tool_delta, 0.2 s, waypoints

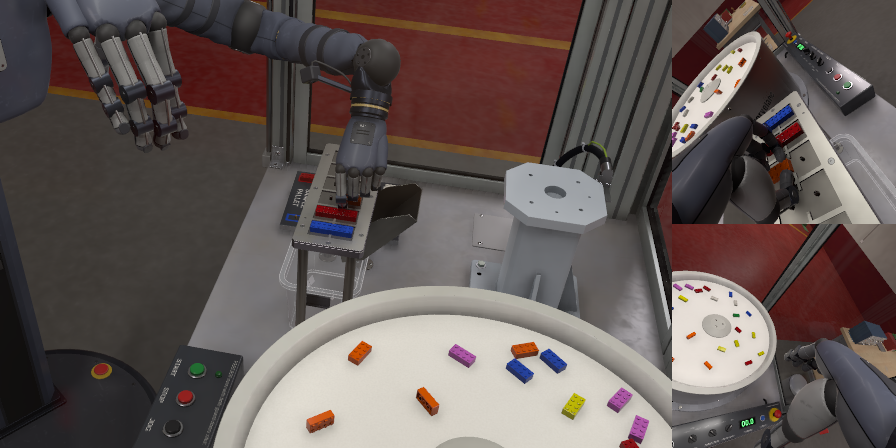R -152 342 587, 0 100 0, 68 0 -73, 96, tips 15 -12 123, 21 106 124, 4 106 125, -13 107 122, -28 104 102. L 60 749 998, -1 100 -5, 18 5 98, 4, tips 18 -33 107, 19 -59 108, 7 -45 63, -10 -43 56, -22 -42 51. Base. Camera 1721, 4 62 78, 100 -6 0

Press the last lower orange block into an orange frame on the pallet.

R499499500 L500499496498500500496t502479487i503519487m500500500r500500500l500500500 B500500500
